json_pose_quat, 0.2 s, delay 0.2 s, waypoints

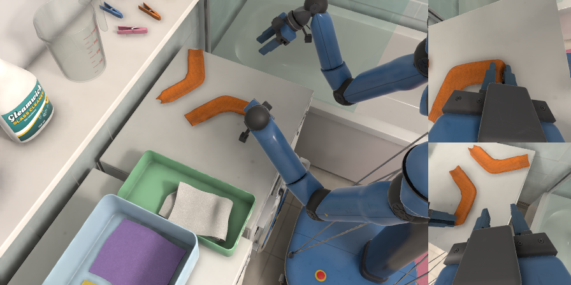R 574 -321 998, 62 31 -72, 44 -90 0, 47. L 505 -129 882, 10 -67 -74, -89 27 -37, 20. Base. Camera 343 693 1995, 20 -49 -85, -93 -38 0
{"right": {"position": [0.574, -0.321, 0.998], "rotation": [0.086, -0.903, -0.211, -0.364], "gripper": 0.047}, "left": {"position": [0.505, -0.129, 0.882], "rotation": [0.148, 0.503, -0.784, 0.332], "gripper": 0.020}, "base": [0.000, 0.000, 0.000]}

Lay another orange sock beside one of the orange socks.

{"left": {"position": [0.500, -0.128, 0.883], "gripper": 0.024}}
